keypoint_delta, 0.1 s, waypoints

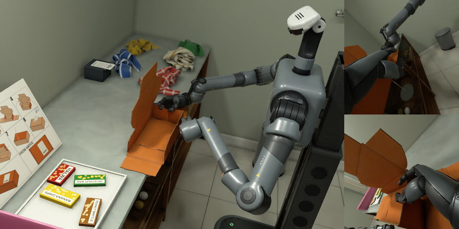R 63 849 1479, -25 4 -97, -95 17 25, 66, tips 18 28 123, 26 69 125, 6 153 101, -22 144 97. L 172 908 1341, 1 94 33, -5 33 -94, 56, tips 35 -77 99, 33 -143 97, 6 -155 99, -21 -141 101. Base. Camera 1723, 5 51 86, 99 -11 0

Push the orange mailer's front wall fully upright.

R501511501496496501505500498t496501498i500501498r500500500 L498501500501499505503502497t500500500i500501500m500500500r499494493 B500500500
